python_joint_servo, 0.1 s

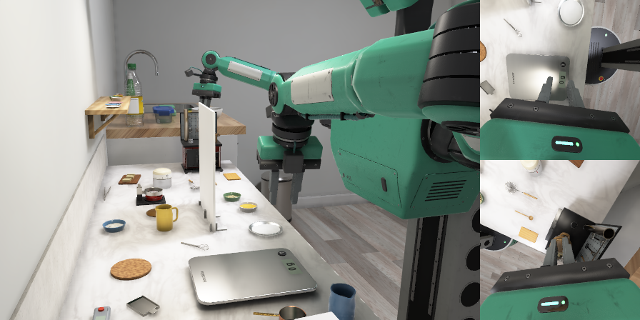R joints 86 104 -68 84 100 -99 -50, 364 -754 215, 20 13 -97, 55 -84 0, 11. L joints 111 41 -99 135 -74 68 -9, 371 76 157, -3 -25 -97, -99 17 -1, 30. Torso joints 515. Base. Camera 663 759 405, -28 -93 -23, -96 28 1
right.servo_j([1.498, 1.812, -1.195, 1.472, 1.752, -1.722, -0.873])
right.gripper.move(0.011)
left.servo_j([1.929, 0.715, -1.730, 2.351, -1.297, 1.186, -0.154])
left.gripper.move(0.030)
torso.move(0.515)
base.move(0.000, 0.000, 0.000)

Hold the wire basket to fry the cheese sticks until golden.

right.servo_j([1.495, 1.818, -1.205, 1.481, 1.756, -1.709, -0.872])
right.gripper.move(0.008)
